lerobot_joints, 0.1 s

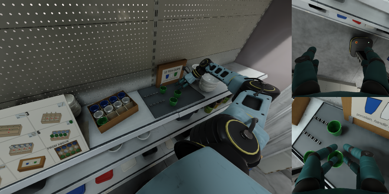R joints 107 102 -112 66 -56 72 -147, 388 -635 98, 50 32 -81, 30 -93 -18, 12, tips 18 -14 131, 19 14 131, -19 14 131, -19 -14 131. L joints 128 103 -120 120 -93 100 -71, 342 440 125, 0 0 -100, 0 -100 0, 112, tips 19 66 131, 19 -66 131, -19 -66 131, -19 66 131. Torso joints 788. Base. Head -42 43. Camera 113 -56 543, 54 -49 -69, -67 -74 0
{"right_j1.pos": 107.4, "right_j2.pos": 101.7, "right_j3.pos": -111.7, "right_j4.pos": 66.4, "right_j5.pos": -56.4, "right_j6.pos": 72.1, "right_j7.pos": -146.7, "right_grip.pos": 11, "right_thumb_x.pos": 18.5, "right_thumb_y.pos": -13.9, "right_thumb_z.pos": 130.7, "right_index_x.pos": 18.6, "right_index_y.pos": 14.3, "right_index_z.pos": 131.0, "right_middle_x.pos": -18.6, "right_middle_y.pos": 14.2, "right_middle_z.pos": 130.9, "right_ring_x.pos": -18.6, "right_ring_y.pos": -14.3, "right_ring_z.pos": 131.0, "left_j1.pos": 127.7, "left_j2.pos": 103.2, "left_j3.pos": -119.5, "left_j4.pos": 119.9, "left_j5.pos": -93.3, "left_j6.pos": 100.5, "left_j7.pos": -71.5, "left_grip.pos": 100, "left_thumb_x.pos": 18.6, "left_thumb_y.pos": 66.1, "left_thumb_z.pos": 131.0, "left_index_x.pos": 18.6, "left_index_y.pos": -66.1, "left_index_z.pos": 131.0, "left_middle_x.pos": -18.6, "left_middle_y.pos": -66.1, "left_middle_z.pos": 131.0, "left_ring_x.pos": -18.6, "left_ring_y.pos": 66.1, "left_ring_z.pos": 131.0, "t1.pos": 787.9, "forward.pos": 0.0, "left.pos": 0.0, "turn_left.pos": 0.0, "pan.pos": -42.0, "tilt.pos": 43.3}

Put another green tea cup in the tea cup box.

{"right_j1.pos": 107.0, "right_j2.pos": 101.0, "right_j3.pos": -113.7, "right_j4.pos": 65.3, "right_j5.pos": -54.6, "right_j6.pos": 70.7, "right_j7.pos": -148.3, "right_grip.pos": 11, "right_thumb_x.pos": 18.5, "right_thumb_y.pos": -14.0, "right_thumb_z.pos": 130.7, "right_index_x.pos": 18.6, "right_index_y.pos": 13.9, "right_index_z.pos": 131.0, "right_middle_x.pos": -18.6, "right_middle_y.pos": 14.3, "right_middle_z.pos": 130.9, "right_ring_x.pos": -18.6, "right_ring_y.pos": -14.5, "right_ring_z.pos": 131.2, "left_j1.pos": 127.7, "left_j2.pos": 103.2, "left_j3.pos": -119.5, "left_j4.pos": 119.9, "left_j5.pos": -93.3, "left_j6.pos": 100.5, "left_j7.pos": -71.4, "left_grip.pos": 100, "left_thumb_x.pos": 18.6, "left_thumb_y.pos": 66.1, "left_thumb_z.pos": 131.0, "left_index_x.pos": 18.6, "left_index_y.pos": -66.1, "left_index_z.pos": 131.0, "left_middle_x.pos": -18.6, "left_middle_y.pos": -66.1, "left_middle_z.pos": 131.0, "left_ring_x.pos": -18.6, "left_ring_y.pos": 66.1, "left_ring_z.pos": 131.0, "t1.pos": 787.9, "forward.pos": -0.1, "left.pos": 0.0, "turn_left.pos": 0.0, "pan.pos": -42.0, "tilt.pos": 43.3}
